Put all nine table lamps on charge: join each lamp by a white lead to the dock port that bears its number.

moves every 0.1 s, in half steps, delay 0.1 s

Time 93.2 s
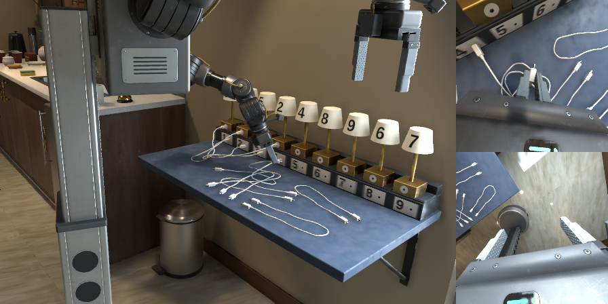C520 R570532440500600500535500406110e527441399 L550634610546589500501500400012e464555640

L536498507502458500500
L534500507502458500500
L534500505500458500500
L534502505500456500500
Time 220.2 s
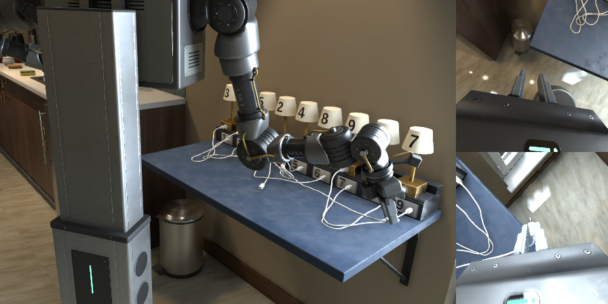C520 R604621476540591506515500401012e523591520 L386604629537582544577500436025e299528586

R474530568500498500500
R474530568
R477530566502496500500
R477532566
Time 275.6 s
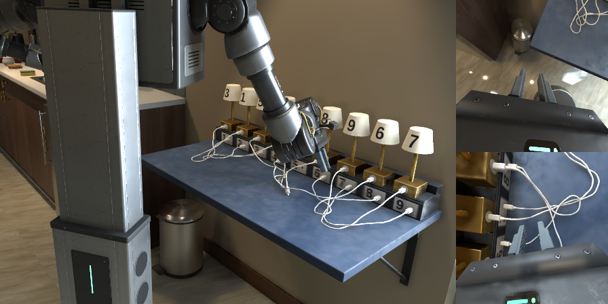C520 R587628576536590477447500415025e546583513 L386604629537582544577500436025e299528586

R461504513506542506500
R461506513506542506500
R461504511506540506500
R461504511507540507500
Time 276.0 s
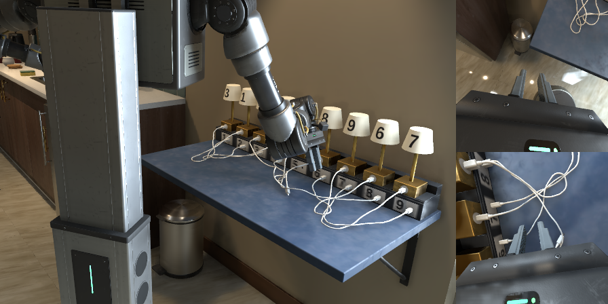C520 R579629578525593472425500434025e543584519 L386604629537582544577500436025e299528586

R461504511507542507500
R461504511508542505500
R461506513508540505500
R461506513510540503500e471510512
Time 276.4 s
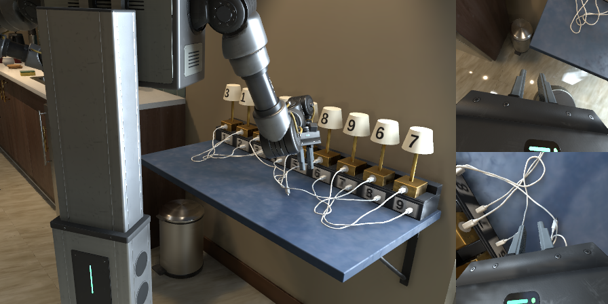C520 R570630581512595472408500461025e538585524 L386604629537582544577500436025e299528586

R461506511510542503500e461514511
R461504511508542503500e455514510
R461506511508540503500e459512509
R463512511508538501500
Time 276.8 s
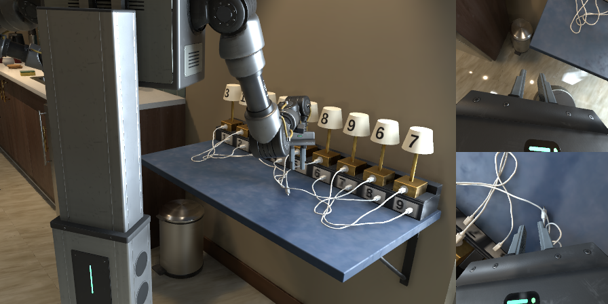C520 R564631583503597475401500485025e532587526 L386604629537582544577500436025e299529586

R467528509506530500500
R473540508504522500500
R484532505
hold
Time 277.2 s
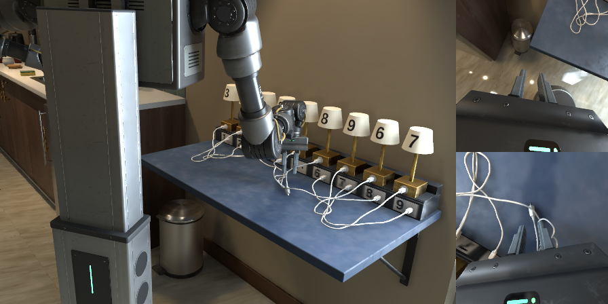C520 R558636585499598479400499504025e527588526 L386604629537582544577500436025e299528586

hold
hold
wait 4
R502506528502500498500
R504516552504500498500
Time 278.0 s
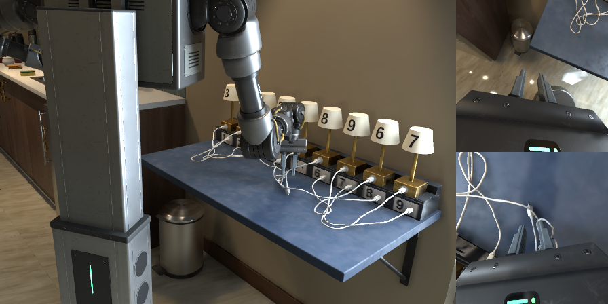C520 R557637585499598479400500504025e526589526 L386604629537582544577500436025e299528586

R502534548
R500548520
R498538502
hold
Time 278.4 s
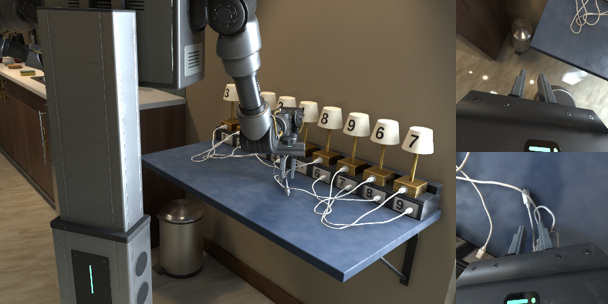C520 R558644592499598480400500504025e525587533 L386605629537582544577500436025e299528586

hold
R500500498500500500475
hold
hold
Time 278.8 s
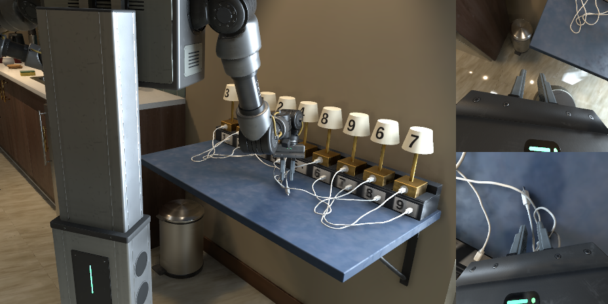C520 R557645592499598480400500504014e525587533 L386604629537582544577500436025e299528586

hold
R502498500
R504498500502494500500
R508500501500488500500
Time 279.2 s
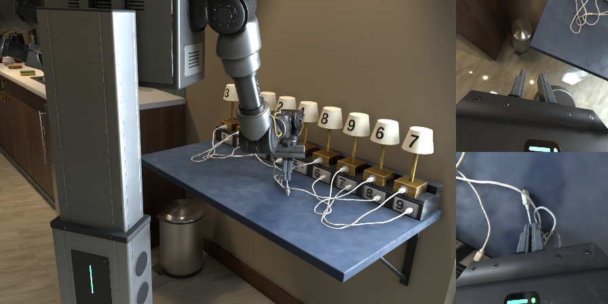C520 R558645592499598481400500503003e525587533 L386604629537582544577500436025e299528586

R510500499500480500500
R514500499500474500500
R516500499500468500500
R518500501500466500500
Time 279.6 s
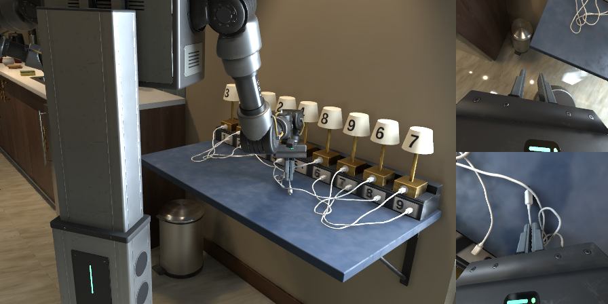C520 R560645592502598481401500490003e526587533 L386604629537582544577500436025e299528586

R518500501500466500500
R516500501500468500500
R512500501500478500500
R508500503500486500500
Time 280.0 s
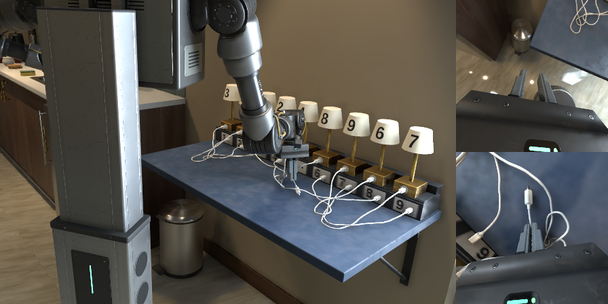C520 R563645592507598482406500466003e528586532 L386604629537582544577500436025e299528586

hold
hold
hold
R500500498500500500525
hold
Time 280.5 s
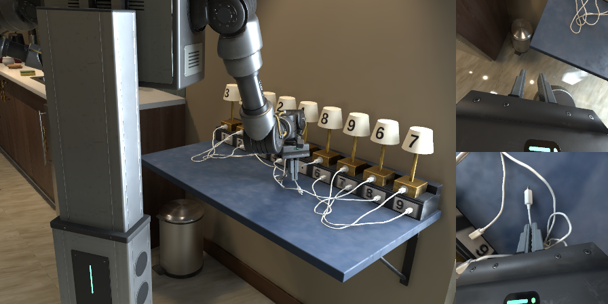C520 R564645593507598482407500464003e528586532 L386604629537582544577500436025e299528586

hold
hold
hold
hold
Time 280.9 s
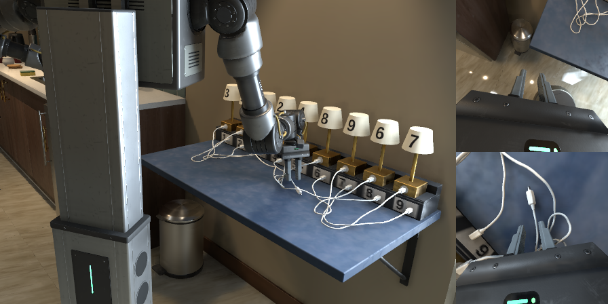C520 R564645592507598482407500464028e528586532 L386604629537582544577500436025e299528586

R502502494500504500500
R507506483500512500500
R510510471500520500500
R513510467502522500500
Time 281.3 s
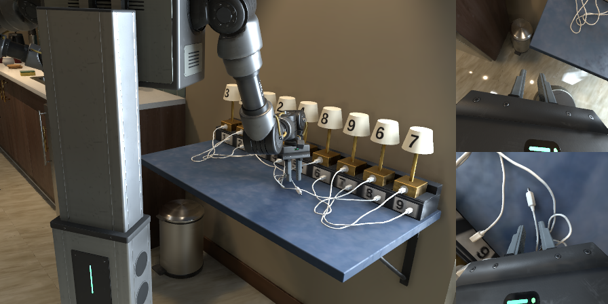C520 R564645591507598481406500467028e528586531 L386604629537582544577500436025e299528586

R510508473500518500500
R505506484500510500500
hold
hold
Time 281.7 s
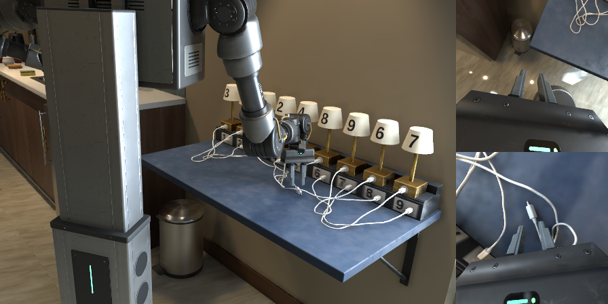C520 R566647586504598481402500478028e528587528 L386604629537582544577500436025e299528586

hold
R499506484500492500500
R501512468500484500500
R501516458500480500500
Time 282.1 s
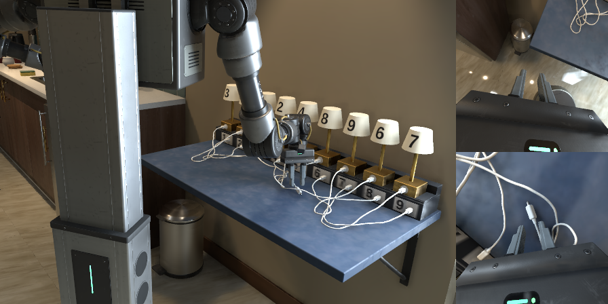C520 R566647586505598481403500477028e527588527 L386604629537582544577500436025e299528586

R505514462500482500500
R504510476500488500500
hold
R500502500
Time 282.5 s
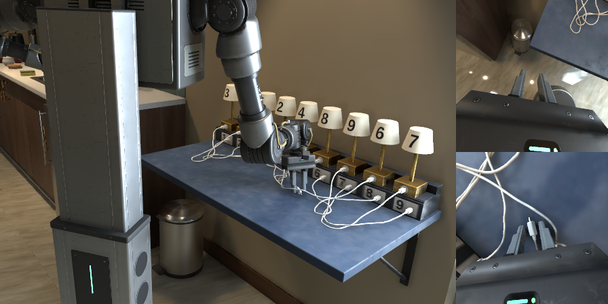C520 R567650578507598482406500466028e526590520 L386604629537582544577500436025e299528586

R500500500500500500472
R500500500
hold
hold
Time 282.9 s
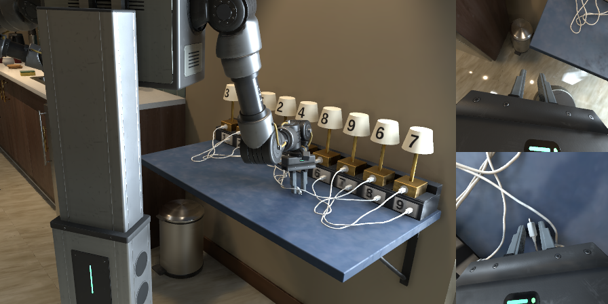C520 R567650578507598482406500465021e526590520 L386604629537582544577500436025e299528586

hold
hold
R500496502500498500500
R500476506496492500500
R499452514494486498500
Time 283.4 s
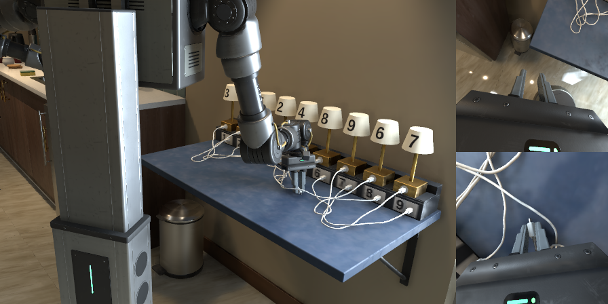C520 R567650578507598482407500464015e526590520 L386604629537582544577500436025e299528586

R500440520492476495500
R502442524490468495500
R504458524490462495500
R504470526492462495500
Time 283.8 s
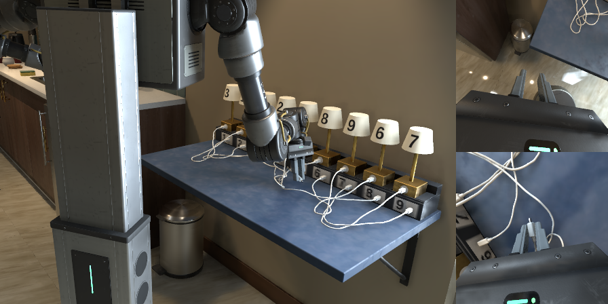C520 R567638583515596478416500446015e531588523 L386604629537582544577500436025e299528586

R504478524494460496500
R504478524494460496500
R506478525494460496500
R506478527494460496500
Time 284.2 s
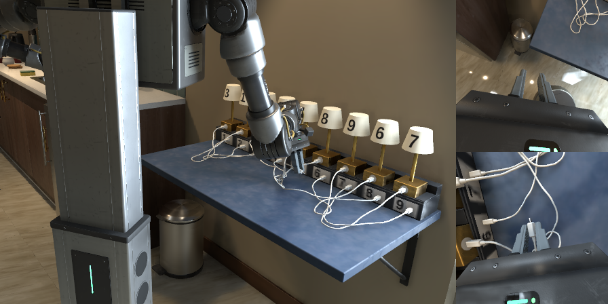C520 R568634587523595479432500427015e533587524 L386604629537582544577500436025e299528586

R506478525496462496500
R506478525496460494500
R506480525498460494500
R504484528498460494500
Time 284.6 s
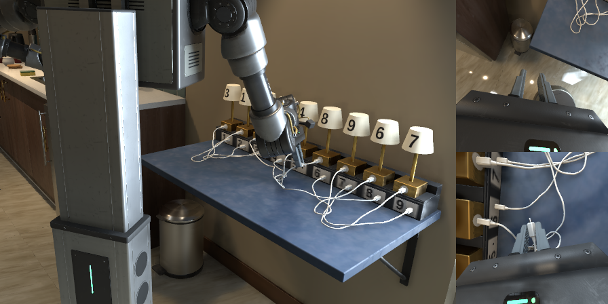C520 R569630593533593484457500410015e537585526 L386604629537582544577500436025e299528586

R502490528498460496500
R500496530498460496500
R500500530498460496500
R502500530500460496500
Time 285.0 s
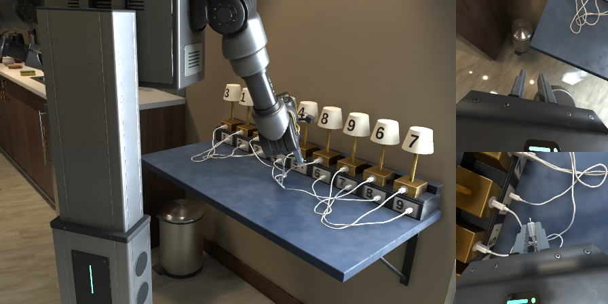C520 R569628598538592492480500402015e538584526 L386604629537582544577500436025e299528586

R502500530500460496500
R502500530500458496500
R500500530500458494500
R500500530502458496500
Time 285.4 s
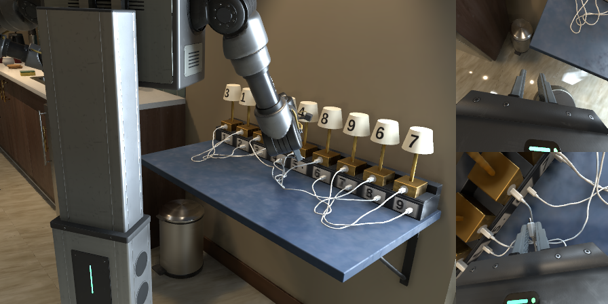C520 R570628604542591503508499400015e540583526 L386604629537582544577500436025e299528586

R499498532502460496500
R502500530502460496500e518488503
R502500530502460496500
R502502530502460496500
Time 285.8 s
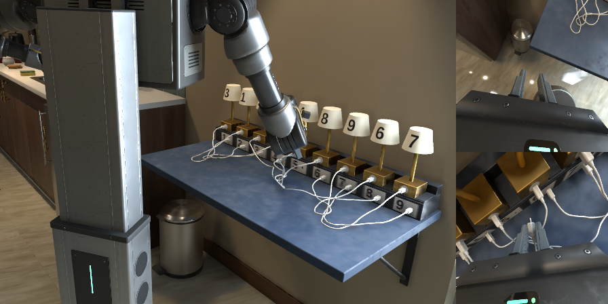C520 R570628610543589516534500406015e543582526 L386604629537582544577500436025e299528586

R503516532502460498500
R505530533502460498500
R508556529500466500500
R508572521500476500500
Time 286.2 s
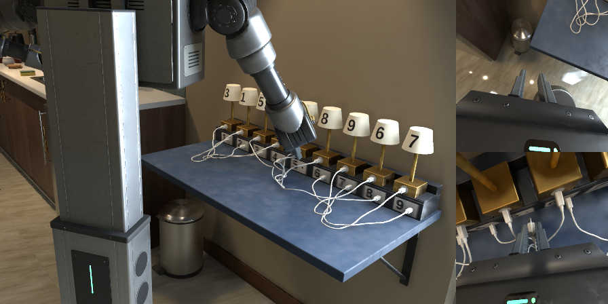C520 R570632617538588528559500419015e549578526 L386604629537582544577500436025e299528586

R507574511
R504562504502496500500
R502536500
R500514500
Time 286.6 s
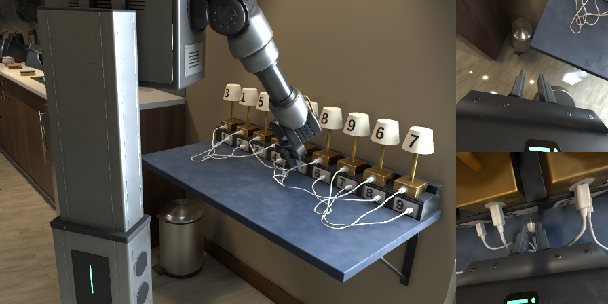C520 R572646619536588530565500424015e552576528 L386604629537582544577500436025e299528586

hold
hold
hold
R504498502
R508498505
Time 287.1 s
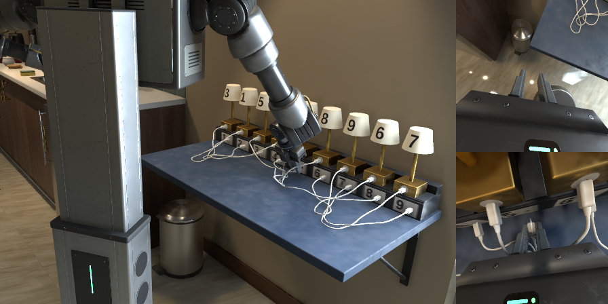C520 R572647619536588531565500424015e552576529 L386604629537582544577500436025e299528586

R511498509
R513500511
R515500513
R517500515
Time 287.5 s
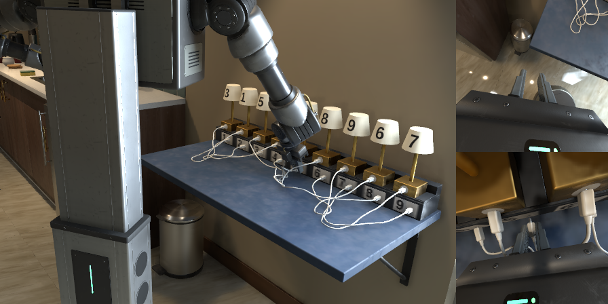C520 R574646621536588530565500424015e552575531 L386604629537582544577500436025e299528586

R517502515
R521502514
R519502512
hold
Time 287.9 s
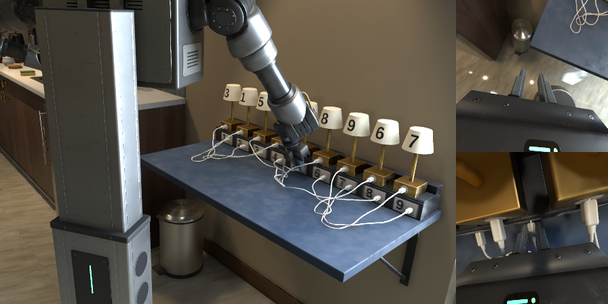C520 R576646623535588530565500424015e552574534 L385604629537582544577500436025e299528586

hold
hold
R504502500
R498500496
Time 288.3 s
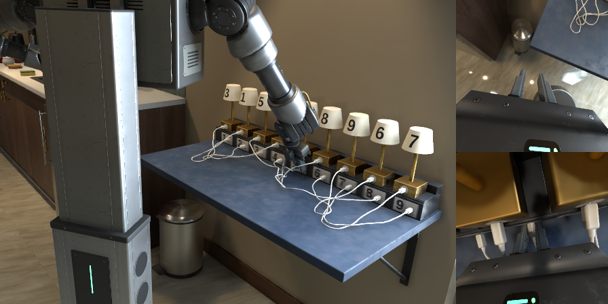C520 R576646623535589530565500424014e552574534 L385604629537582544577500436025e299528586

hold
hold
R498500496
hold
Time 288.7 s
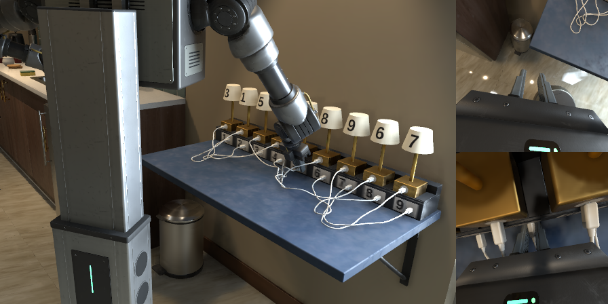C520 R576646623536588531565500424014e552574533 L386604629537582544577500436025e299528586

hold
hold
hold
R500500498498500500512
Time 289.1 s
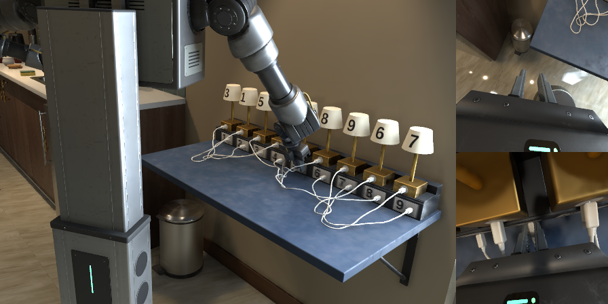C520 R576646623536588531565500424011e552574533 L386604629537582544577500436025e299528586

hold
hold
hold
R498498500500500500503
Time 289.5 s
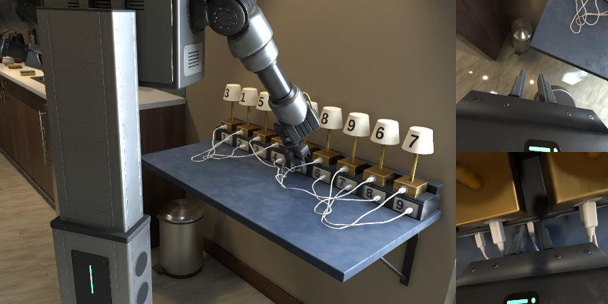C520 R576646622536588530565500424023e552574533 L386604629537582544577500436025e299528586

R493482493
R487462485
R488442477500500502500
R492432471e502510470
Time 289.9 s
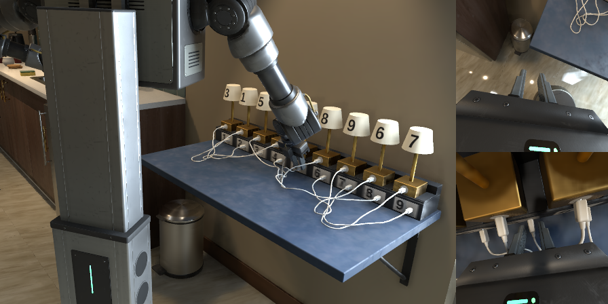C520 R574640620536588530565500424026e552575529 L386604629537582544577500436025e299528586

R501426466498500502500e496512474
R511428463
R529442458
R544458455
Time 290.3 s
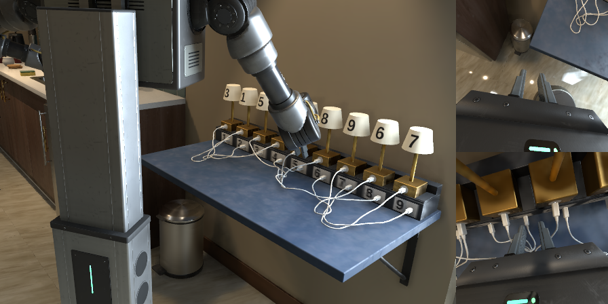C520 R576626613535589530565500424026e551578524 L386604629537582544577500436025e299528586

R554476456
R551492464
R536500479
hold
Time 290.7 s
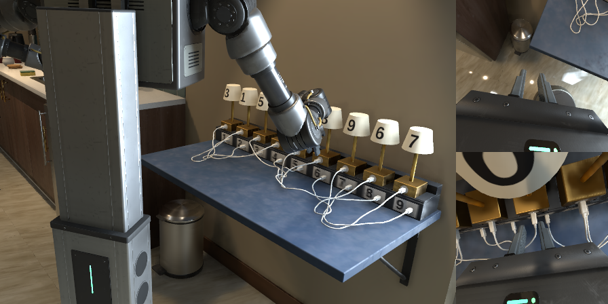C520 R584623606535589530565500424026e551579520 L386604629537582544577500436025e299528586

hold
hold
hold
hold
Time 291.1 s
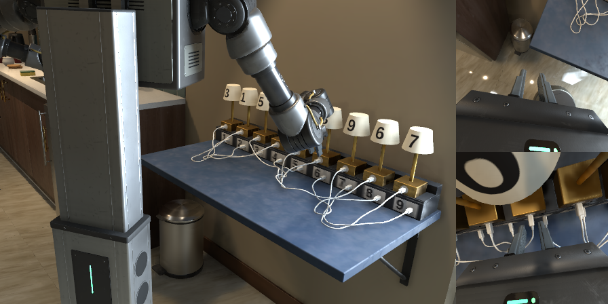C520 R585623606535589529565500424026e552578520 L386604629537582544577500436025e299528586

R507526509
R515548515
R519548514
R513528509
